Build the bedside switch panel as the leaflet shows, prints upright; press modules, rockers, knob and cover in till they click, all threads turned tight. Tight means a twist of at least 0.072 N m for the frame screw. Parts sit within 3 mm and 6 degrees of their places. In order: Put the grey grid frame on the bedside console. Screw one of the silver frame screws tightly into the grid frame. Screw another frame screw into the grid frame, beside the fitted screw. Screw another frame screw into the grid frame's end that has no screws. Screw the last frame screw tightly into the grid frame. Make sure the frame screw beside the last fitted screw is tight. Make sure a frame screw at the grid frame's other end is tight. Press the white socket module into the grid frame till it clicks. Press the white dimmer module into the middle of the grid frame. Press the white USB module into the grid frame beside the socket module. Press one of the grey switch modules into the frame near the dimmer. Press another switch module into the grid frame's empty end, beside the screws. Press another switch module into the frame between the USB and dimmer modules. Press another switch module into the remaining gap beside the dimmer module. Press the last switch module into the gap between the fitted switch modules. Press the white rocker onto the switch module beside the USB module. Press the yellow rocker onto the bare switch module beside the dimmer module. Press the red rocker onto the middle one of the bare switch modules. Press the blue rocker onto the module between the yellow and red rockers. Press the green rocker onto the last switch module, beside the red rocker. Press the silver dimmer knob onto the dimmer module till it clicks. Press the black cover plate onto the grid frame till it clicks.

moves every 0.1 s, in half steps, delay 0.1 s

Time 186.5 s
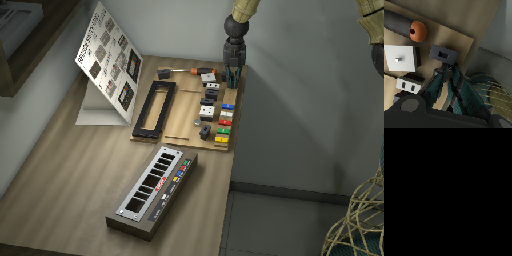C541 R538762619500600500599500489008e582592605

hold
hold
R500490500
R500480500
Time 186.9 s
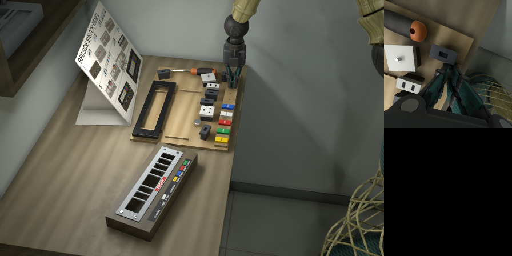C541 R538762619500600500599500489008e582592605

R501464498
R501452496500498500500
R494446485500492500500
R484450469500484500500
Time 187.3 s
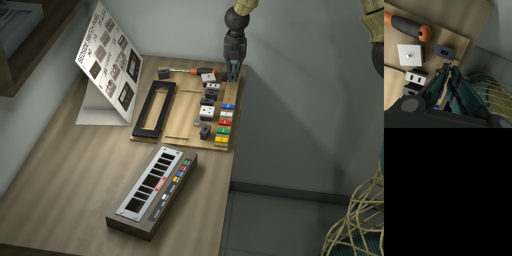C541 R538752618500600500600500492008e590586603

R468470450500472500500e498484473
R458490431500464500500e477496471
R449500416500456500500
R442500406500450500500
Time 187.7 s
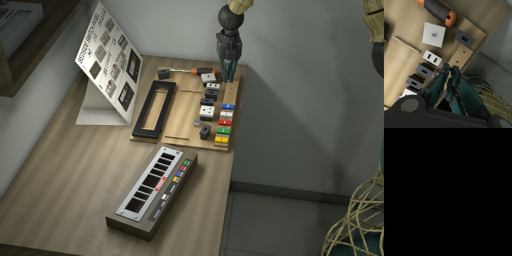C541 R530748606500600500599500513008e588584598

R441498400499446502500
R440498399499446502500
R441498400499448502500
R440500399497446500500
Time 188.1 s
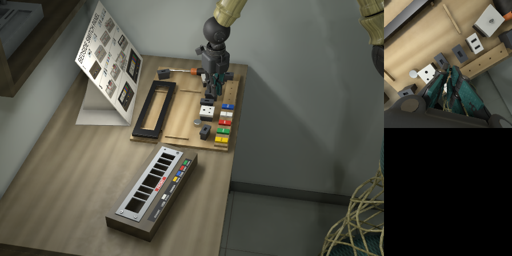C541 R517748584501600501586499552008e579586592

R440500399497446500500
R440498399499446502500
R438498401499448502500
R441498400499448502500
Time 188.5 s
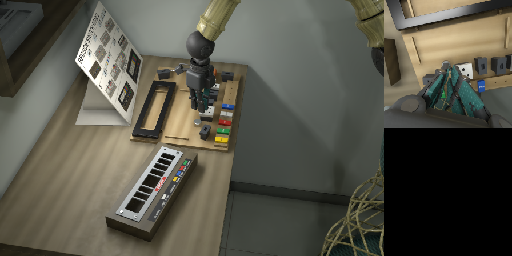C541 R503748562501600501558499582008e570591587

R441498400497446500500
R440500402497446500500e452536477
R442500406499450502500e453534473
R448498411499454502500e456534475
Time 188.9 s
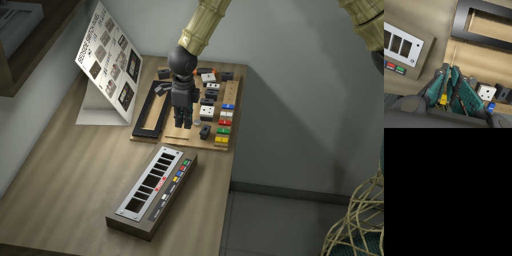C541 R488748538501600501516499599008e556600580

R457498428499462502500
R466500446499470502500
R479500465499482502500
R489500481499490502500
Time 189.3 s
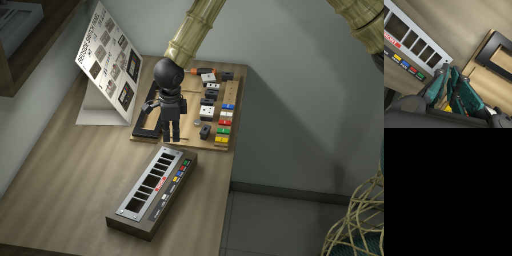C541 R481748526500600501493500600008e550605576

R497510495
R500520500
R500518500
R501512498
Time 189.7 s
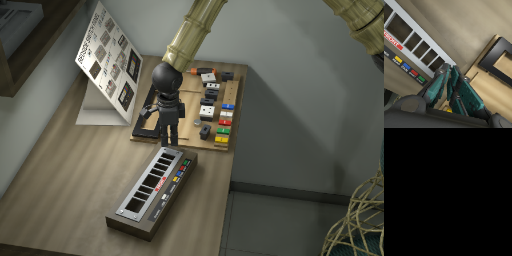C541 R480751525500600500492500600008e548607575

R501504498
hold
hold
hold
R503502500
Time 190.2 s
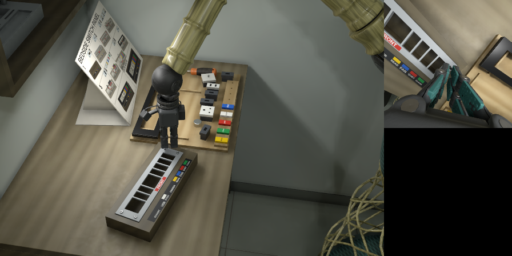C541 R480752525500600500492500600008e548607575

R503504500
hold
R500502500
hold
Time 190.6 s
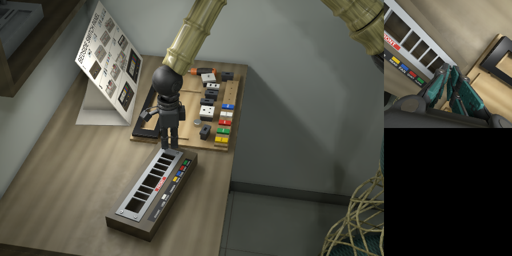C541 R480753525500600500492500600008e547607575

R501500498
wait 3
R500500500501498498500
R501502498
R501504498500500500500
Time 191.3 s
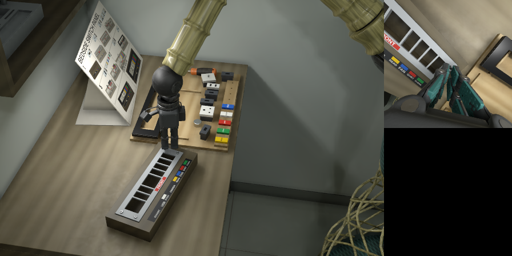C541 R480753525500600500491500600008e547608575

R501504498
R500504500
R500506500
R501508498
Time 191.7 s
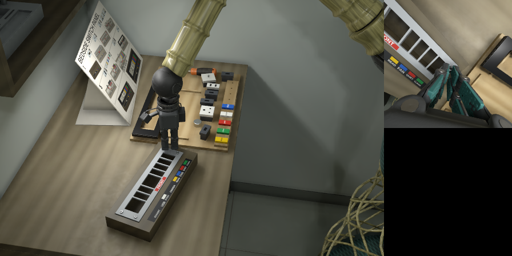C541 R480754525500600500491500600008e546608574

R501506498
hold
R500500500
hold
hold
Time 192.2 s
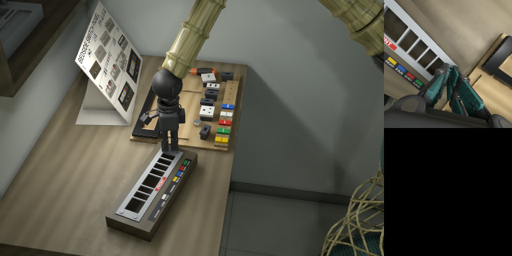C541 R480755525500600500491500600008e546609574

R501502498
R501504498500508500500
R501504493500546500500
R499502489500586500500
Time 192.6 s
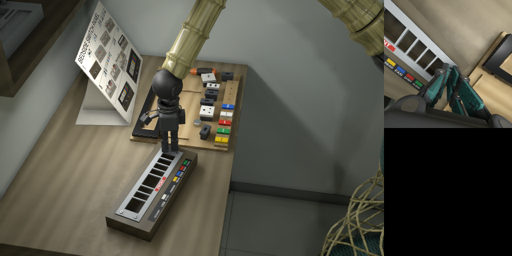C541 R480756525500600500498500600008e546609574

R497502485500606500500
R494502485502608501500
R491502488502608501500
R489504489502608501500
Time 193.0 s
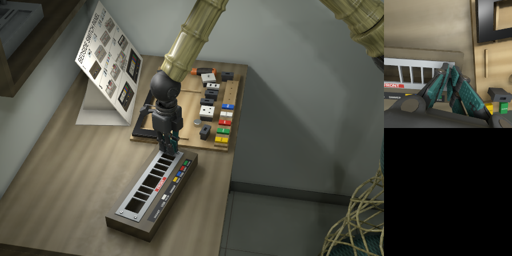C541 R479756522501600500568500573009e546604559

R486504492499610502500e502488410
R485504493499608502500e503494416
R484504498502608501500
R483504499502608501500
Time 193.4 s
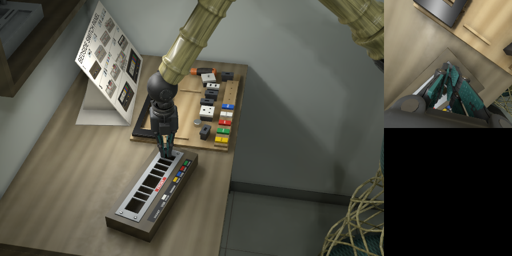C541 R477756521501600500599499488008e546601536

R483504502499606502500
R485504506499606502500
R487504510502606501500
R489504511502608501500
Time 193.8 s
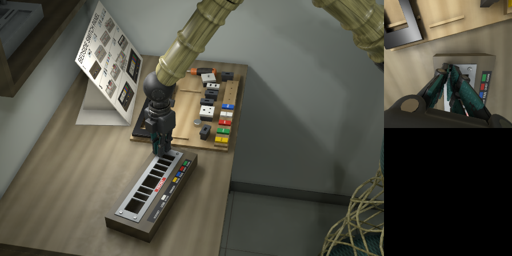C541 R474756522500600499559499419008e547602521

R492504514502608501500e503516421
R495504516502606501500e505520420
R498504516503608500500e505522422
R500504516503608500500e507526424
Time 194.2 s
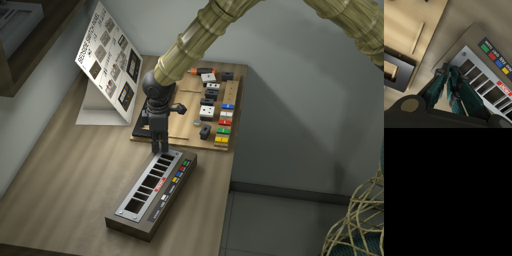C541 R473756525500600499491499400008e547604510

R505504517503608500500e507528424
R508504516503608500500e508530425
R510504513503608500500e509534423
R513504510503606500500e511536425
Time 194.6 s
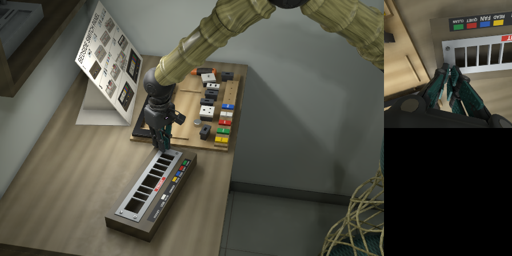C541 R474756528500600499415499448008e550610492

R514504508501606498500e511538425
R516504505501608498500
R516504502502608497500
R517504501502604497500
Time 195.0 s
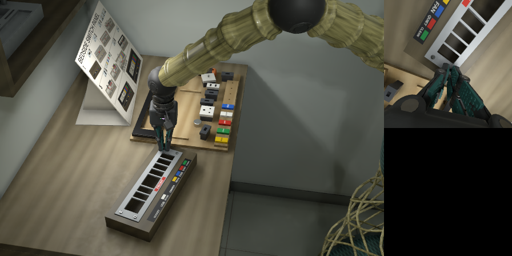C541 R477756528499600499401499516008e551616481

R514502498502584497500e508518471
R511502499501560498500e503494502
R507502501500532500500e500490513
hold
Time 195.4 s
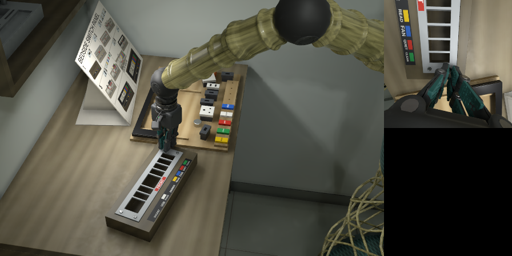C541 R479756528499600500425499567008e553619474

R503502502500502497500
hold
hold
R503502502501500498510
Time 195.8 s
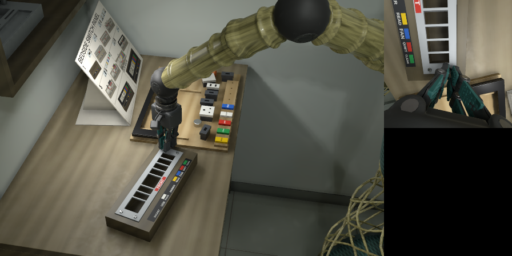C541 R479756528500600500427500568008e553618475

R504502501501500498508
hold
R500500500
R498498499500492500500
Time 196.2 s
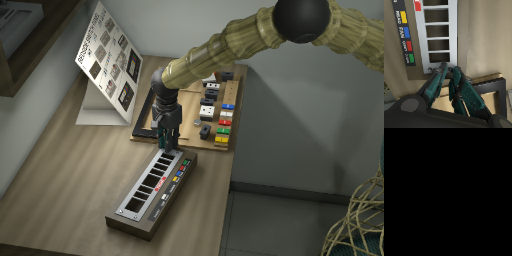C541 R479756528500600500427500569016e553618475

R492496497500454500500
R487492494502412501500
R486492499502394501500
R490494500500392500500e490464564
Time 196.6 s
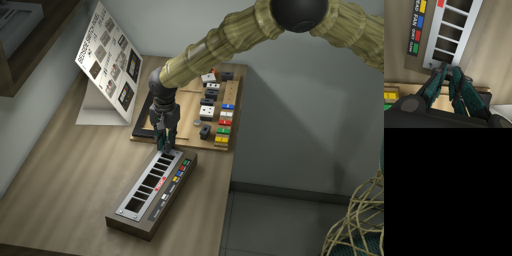C541 R477755527500600501402500520016e552613484

R493496499500392500500e489466565
R492498497500394500500
R494498495500394500500
R494498495500392500500
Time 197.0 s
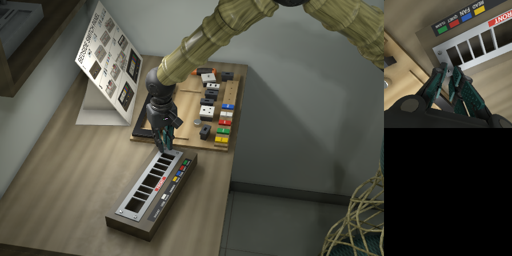C541 R475755527500600501413500451016e550607495

R495498493500392500500
R498500493500394500500
R499500492500394500500
R499498492499394502500
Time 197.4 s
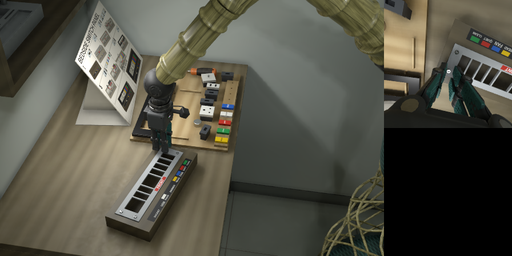C541 R474755525500600500477501403016e548602511

R501498493499394502500e495490568
R503500492500392500500
R505500491502394501500
R506500492500394500500
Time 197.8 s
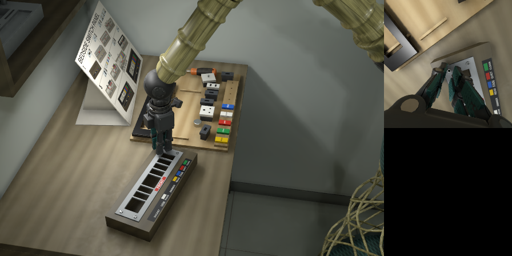C541 R474755524500600500556500417016e547600526

R508500496500394500500
R507500498500394500500
R508498499500394500500
R508498499500394500500
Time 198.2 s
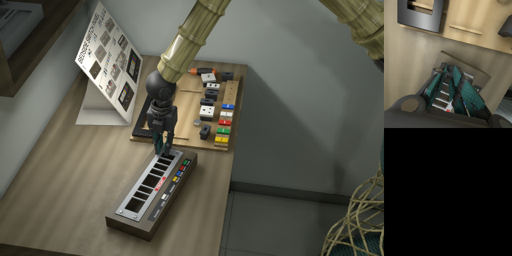C541 R476755523500600500599500485016e546601543

R509500502500394500500
R509500502500394500500
R508500503500394500500
R506500505500394500500
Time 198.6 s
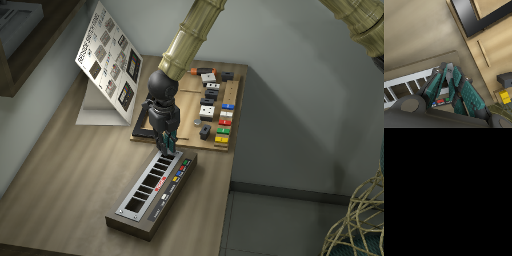C541 R478755523500600500572500569016e545606564

R507504508500392500500
R504506508500396500500
R501506506500416500500
R500504503500440500500
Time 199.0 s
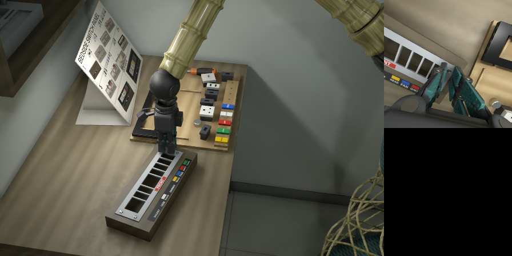C541 R479756524500600500511500599016e545612577

R502500501500468500500
hold
hold
hold
R500500500500500500484
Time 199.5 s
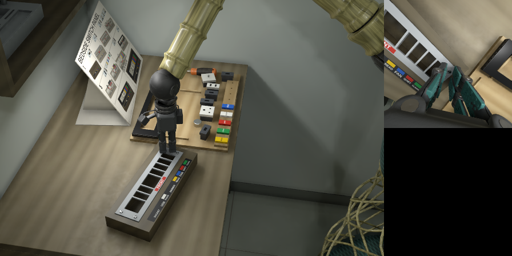C541 R479756525500600500491500600016e545615582

hold
hold
hold
R502500497500526500500
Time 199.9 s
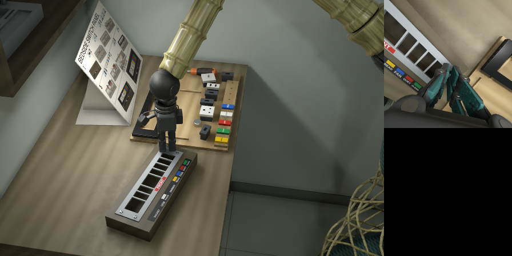C541 R479756525500600500491500600008e545615582

R501502493500568500500
R499502492500598500500
R497502490500606500500
R496502492500610500500
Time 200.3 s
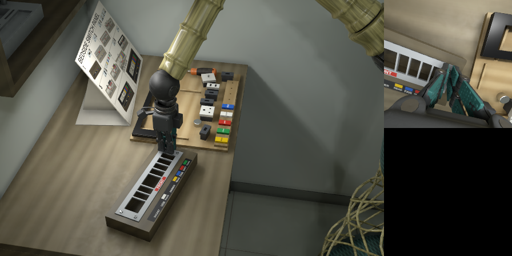C541 R478756524500600500553500585008e545609570

R495502493500608500500
R495502493500608500500
R494502495500608500500
R492502497500610500500
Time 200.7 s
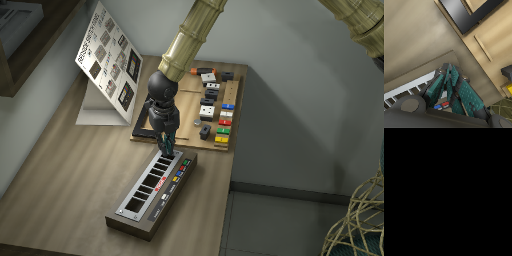C541 R477756523500600499596500529008e545604558

R493502499500606500500
R493502499500606500500
R493502502501608498500
R493502502501610498500e505498410
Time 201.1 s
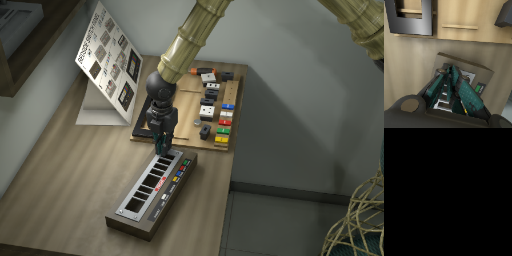C541 R475756523500600499581499441008e546601538

R495502503502608501500
R496502505502606501500
R498502506501608498500
R499502507501608498500
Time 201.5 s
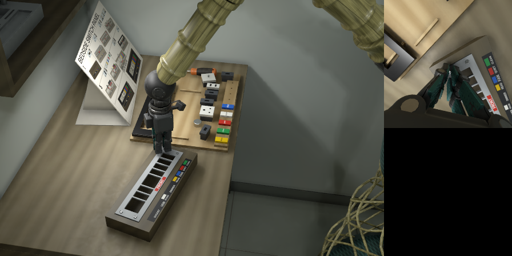C541 R475756525500600499512499401008e547602521

R499502507503608500500
R502502507503606500500
R503504505503606500500
R505504507503606500500
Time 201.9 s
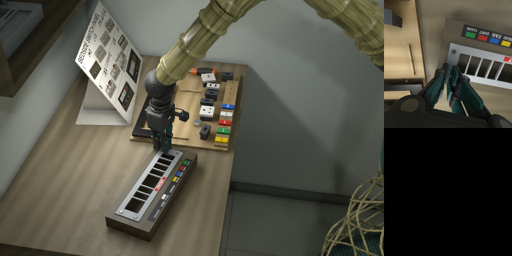C541 R475756526500600499435500424008e548605506

R506504505501608498500
R508504503501608498500e511534415
R508504503501606498500
R507504501503606500500
